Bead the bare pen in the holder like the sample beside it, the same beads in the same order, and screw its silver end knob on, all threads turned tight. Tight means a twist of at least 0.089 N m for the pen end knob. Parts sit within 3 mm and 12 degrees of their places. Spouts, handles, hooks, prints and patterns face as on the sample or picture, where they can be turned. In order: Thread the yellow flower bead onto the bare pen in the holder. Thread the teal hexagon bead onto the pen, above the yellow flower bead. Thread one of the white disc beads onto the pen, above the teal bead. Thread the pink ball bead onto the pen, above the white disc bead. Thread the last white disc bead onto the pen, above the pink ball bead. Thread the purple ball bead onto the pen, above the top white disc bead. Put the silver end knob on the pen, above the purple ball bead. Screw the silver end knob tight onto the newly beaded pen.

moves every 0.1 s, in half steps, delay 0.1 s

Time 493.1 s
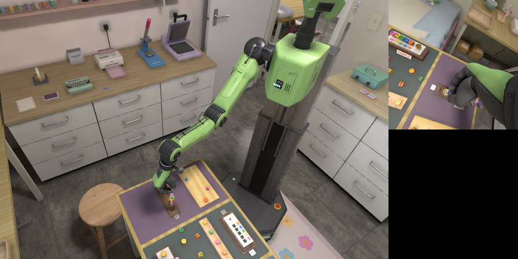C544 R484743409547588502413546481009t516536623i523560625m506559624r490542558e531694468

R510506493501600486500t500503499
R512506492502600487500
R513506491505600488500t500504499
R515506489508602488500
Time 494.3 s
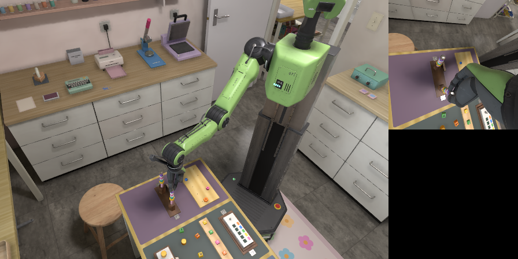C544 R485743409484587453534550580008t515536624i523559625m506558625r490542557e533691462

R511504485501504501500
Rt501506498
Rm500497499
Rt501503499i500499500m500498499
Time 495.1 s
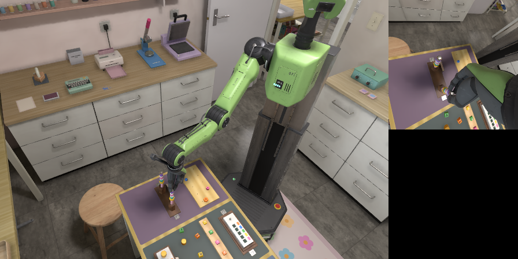C544 R485743409489586450526551582012t515534624i523561625m506561625r490542557e533691463

R502504487491414502500i500502500
R501504486491404505500m500503500r500499501
R501504483493402507500t500498500i500501500r500499505
R502504482492402510500
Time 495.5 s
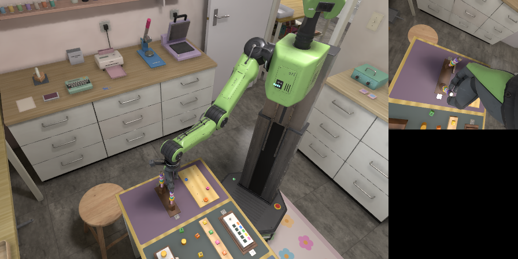C544 R484743410523583449468556576018t515531624i523563625m506564625r490541558e532694467

R504504478494400511500r500499506
R505504476495400512500r500499505
R507502475498400515500i500501500
R508504474501400516500
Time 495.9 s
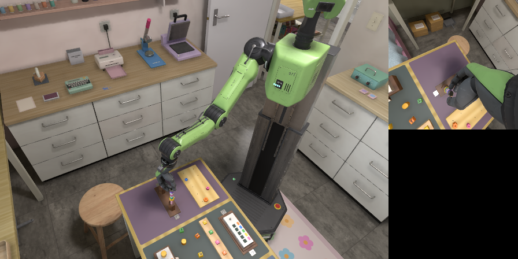C544 R484743409547584473421554530020t515530624i523564625m506565625r490540565e531695469

R511502474502400517500
R513502472505398517500
R514504474506398516500
R516504472509400516500
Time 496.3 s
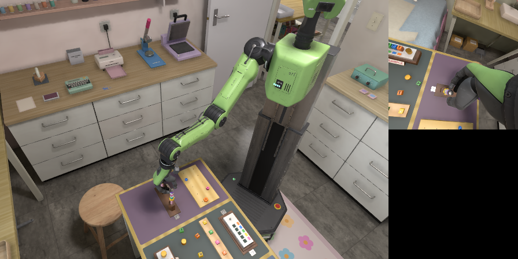C544 R484743409543590511417544465020t515530624i523565625m506565625r490540566e531693467

R520504474511400515500
R520502474514400512500
R520504477515400511500
R519506480517400509500
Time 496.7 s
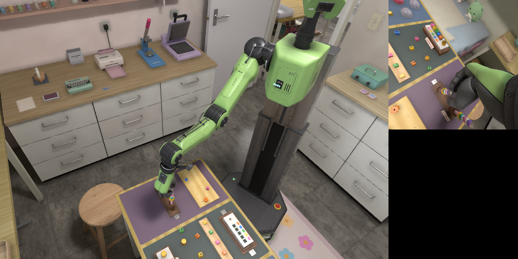C544 R484743408514590542459543420020t515530624i523565625m506565625r490540566e532690463

R521506481515400508500
R521506484517400507500
R519504485517400504500
R521506487517400501500
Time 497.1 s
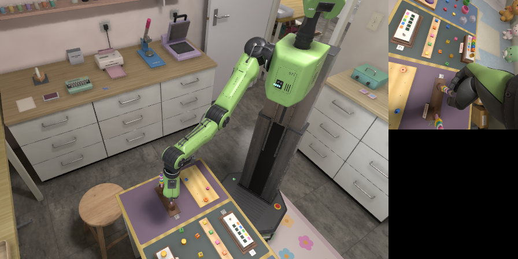C544 R485743408474584547522552418020t515530624i523565625m506565625r490540566e533687459

R518506490517400498500
R516504491516400497500
R516504494514400495500
R513504496513400494500
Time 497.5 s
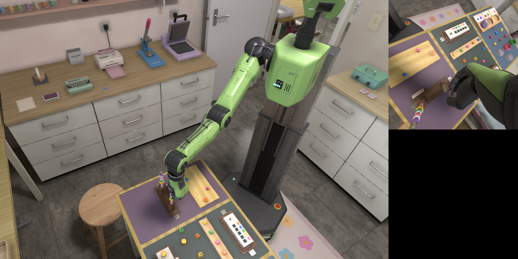C544 R485743408448581525572558461020t515530624i523565625m506565625r490540566e534685457

R510502496512400492500
R509502498508398490500
R506504497506400489500t500499500i500501500
R503504497503410492500t501500500m500499500
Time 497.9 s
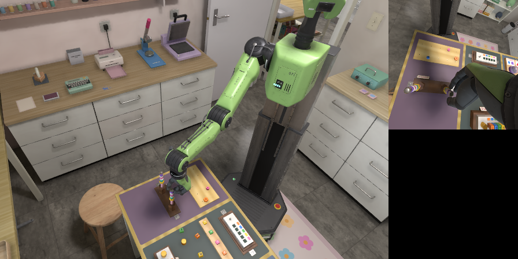C544 R486743408449585488581552526020t515530624i523565625m506565625r490540566e534687458

R503504494502426493500t501505499i500498500m500497499r500500499
R505504493502450496500t500499500i500501500m499500500r500500501
Rt500503500i500499500m500498500r500500499
R509504489501496501500t500505499i500498499m500497499r500500497
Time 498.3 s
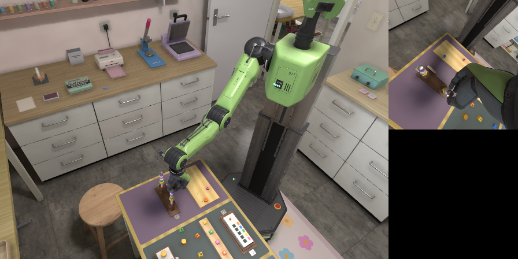C544 R485743409461587470568549554019t515531624i523565625m506563625r490540566e534688459

Rr500500497
Rt500500501i500498501m500499501r500500501
Rt499495501i500499501m500498501r500500503
R509504486501502501500i500498501m500497501
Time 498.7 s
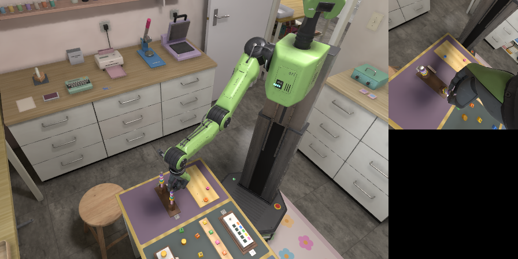C544 R485743409460587470568549554014t515533624i523563625m506561625r490540565e534689460

R511504485503518503500i500495500
R511504482503542506500t500501500i500499500m500500499
R512506481501566510500t501507499i500498499m500498499r500500499
R514506479499586511500t500503500i500498500m500499500r499500500
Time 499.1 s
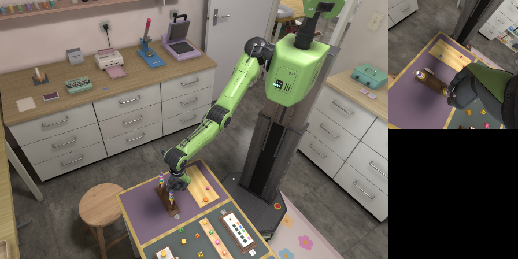C544 R485743409451585484579552532012t515532624i523560625m506558624r490540566e534687458

R515506478498596513500t500503501m500499501r499500500
R512506478495600512500t500501500i499500500m499500500
R510506478494600511500t501506498i500499499m500498499r501500498
R508506479491600508500t502507497i500498499m500497498r501500497
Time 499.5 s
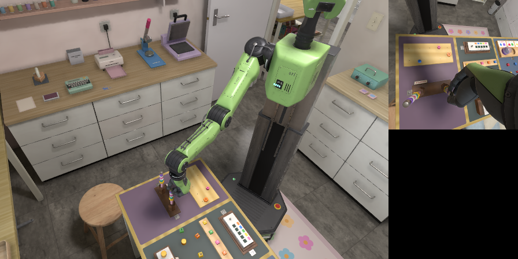C544 R485743408446582521576558470010t515534624i523559625m506558625r489540566e534685456

R507504481488600508500t501508498i500496499m500495498
R505504482487602506500r500500497
R504504483486602505500t501505499i499497499m500496499r500500497
R502502485486600502500t501504499i499498500
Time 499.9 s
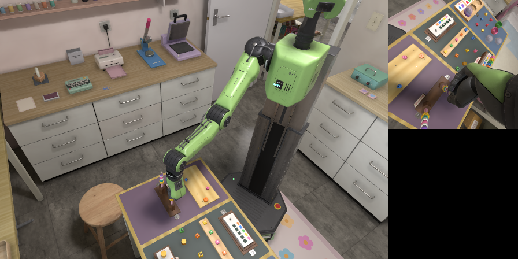C544 R485743408470584546530554421008t514535624i524557625m506558625r490540562e533686458

R501502486484600501500t502504499r500500497
R501504486485600498500r500501498
R502504487485600495500i500498499
R502504490486602494500
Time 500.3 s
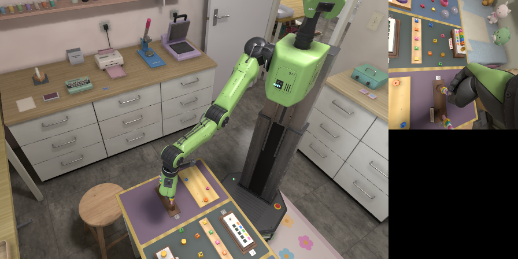C544 R485743408508589544467544416008t515535624i523558625m506558625r490541559e532689462

R500504492489602491500t502505499r500501499
R503504492491600490500t501504499
R503504492491600490500r500501500
R505506493492600488500t501503499
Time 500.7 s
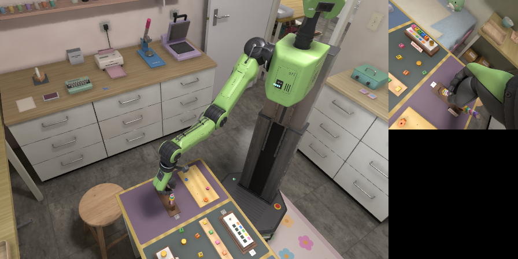C544 R484743409540590516420543458008t515535624i524558625m506557625r490542558e531693466

R507506493495600486500
R509506492498600486500
R509506492501602486500
R512506492504602486500
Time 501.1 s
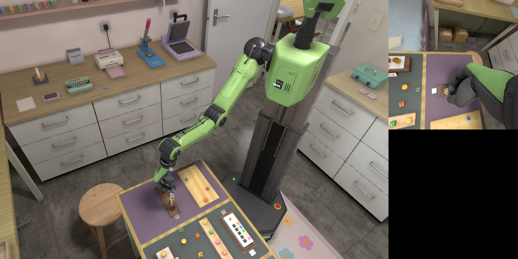C544 R484743409548585478418552521008t516534624i524558625m506557625r490542558e531695469

R513504491505600488500
R515504489506600489500
R516504488509600492500t500506499r500500499
R516504485510600493500
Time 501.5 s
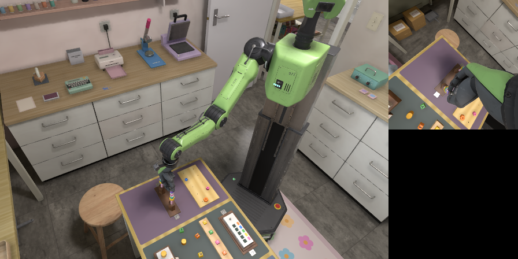C544 R484743410528582450460557572008t515534624i524557625m506557625r490542558e532695468

R518502484512598495500t501507498m500496498
R519502483511598498500r500500499
R518504481511590501500m499495497r500501499
R516504482510574502500t501504499i500499500m499496498
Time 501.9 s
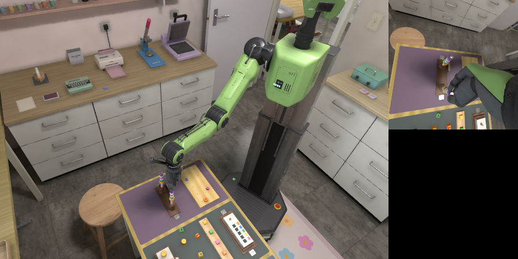C544 R485743409492586449520552583008t515535624i524557625m507557625r490542557e533692464

R515502484507548502500
R514504485504522502500r500499501
R511504485
hold
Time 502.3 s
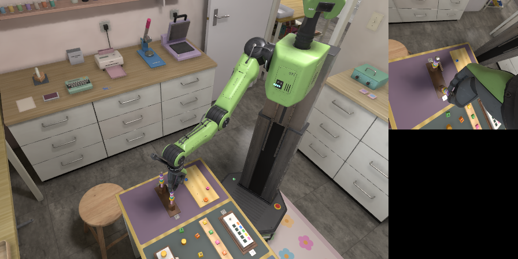C544 R485743409481587454539550578008t515535624i524557625m506557625r490542558e533691462

Rm500495498r500500501
R511504485501498501500t501502500m500498499
Rt500499500i500501500m500501500r500500499
R508504488500482500500t500498500i500502500m500502500r500500499
R505504488497458500500t500497500i500503500m500503500
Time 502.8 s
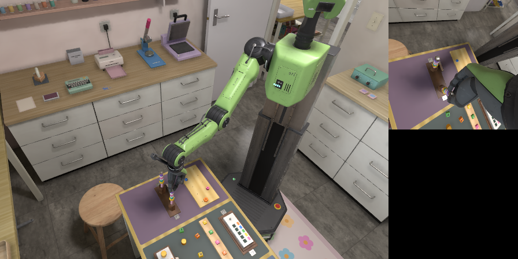C544 R485743409484587453534550580010t515533624i524558625m506558625r490542557e533691463

R502504487494434500500t500496500i500504500m500504500
R502506487491414502500i500505500m500505500r500499502
R501506486491404505500m500504500r500499505
R501504483493402507500m500503500r500499505
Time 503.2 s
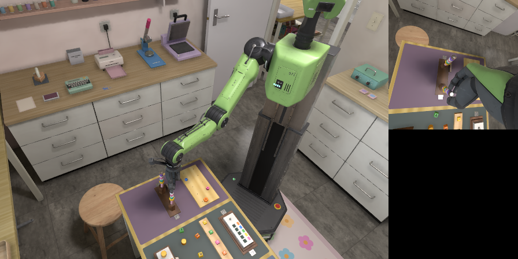C544 R484743410515583447483555582019t515530624i524563625m506563625r490541559e532694467

R501504480494402508500i500501500r500499506
R504504478494400511500
R505504476495398512500
R507502475498400515500r500500501
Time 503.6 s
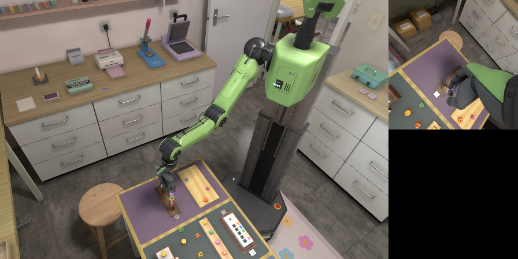C544 R484743409544583465429556544020t515529624i524564625m506565625r490540565e531695469

R508502474499400517500r500500501
R511502474502400517500
R513502472505400517500
R516504472506400516500
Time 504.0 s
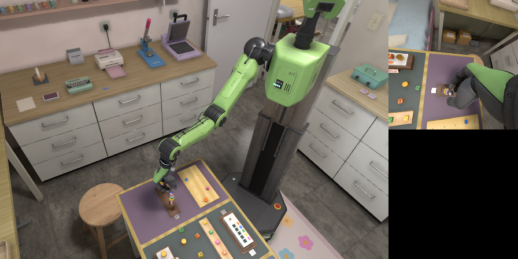C544 R484743409547588501413546481020t515529624i524564625m506565625r490540566e531694468

R517504474511400515500
R518504475512400513500
R520504474512400513500
R520506477514400512500
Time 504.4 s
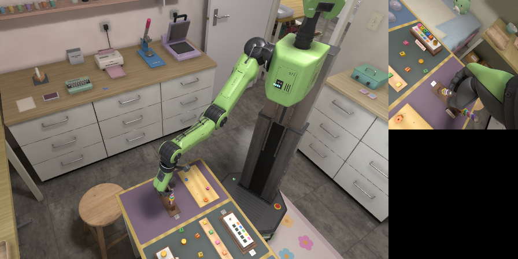C544 R484743408523591536445542428020t515529624i524564625m506565625r490540566e532691464

R519504480517400509500
R521504481517400507500
R522506483518400505500
R521506484517400504500
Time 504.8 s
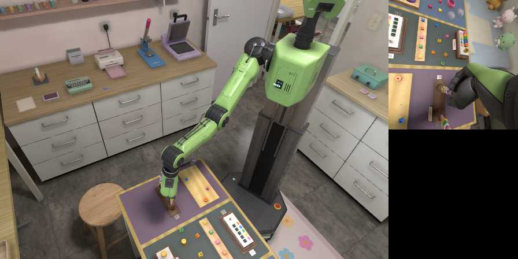C544 R485743408484586549506550414020t515529624i524564625m506565625r490540566e532687459

R521506487517400501500
R518504490517400498500
R515504492516398497500
R513504494514398495500
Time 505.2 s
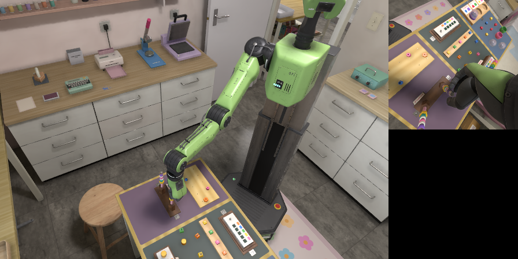C544 R485743408452581533562558448020t515529624i524564625m506565625r490540566e534685457

R513504496512400492500
R510504496509400492500
R509504498508400490500
R506502497506400489500
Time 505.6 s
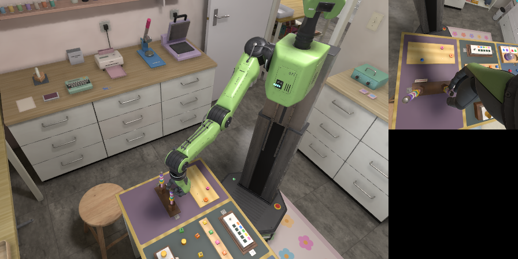C544 R486743408446584498583554509020t515529624i524564625m506565625r490540566e534686457

R504502496503410492500t500502500m500499500
R503504494502424493500t501506498i499497499m500497499r500500498
R505506493502450496500t500501500i499500500m500499500r499500500
Rt501504499i499498500m500498499r500500499
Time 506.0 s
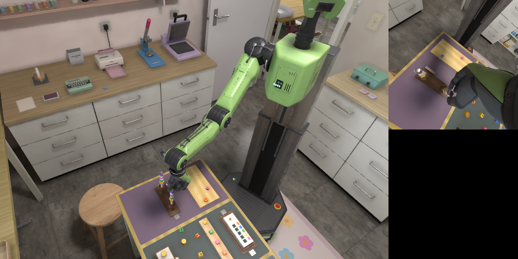C544 R485743409460587471569549553015t515533623i523563625m506563625r490540565e534688459

R509504489501496501500t500505499i500498500m500498499r500500497
Ri500497499
Rt500498501i501501500m500501501r500500502
Rt500501500i500499500m500500501r500500501
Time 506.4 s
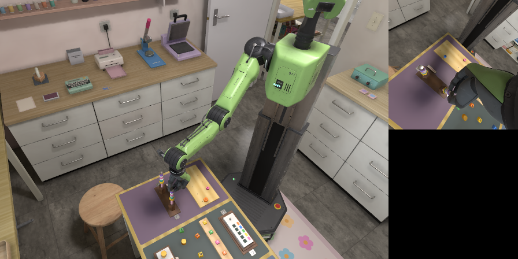C544 R485743409460587470568549555011t515535623i523561624m506561624r490540563e534688460

Rt500499500i500501500r500501499
R509504486501510501500t500502500i500498500m500498500r500500497
R512504484503532506500t500503499m500498499r500500497
R512504481502556509500i500498500r500500497
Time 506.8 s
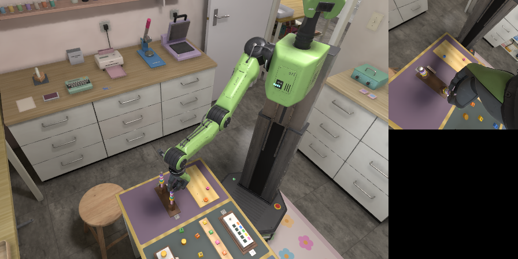C544 R485743409456587475573550547011t515535623i524561625m506561625r490540562e534688459

R514506479501578510500t500503499m500498499
R512506478498594513500i500498500r500501498
R512506478495600512500t501503500r500501498
R512506478494600511500
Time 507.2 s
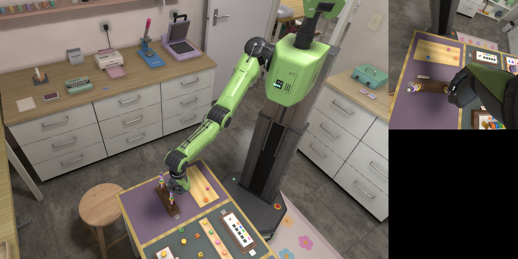C544 R485743408444583508582556492010t514535623i524560625m506560624r490541559e534686457

R510506478492600510500t502505499r500501498
R508506479490602509500t502506498i499498499m500498500
R507506481488602508500
R505506482486600505500t502506498i499497499r500501499
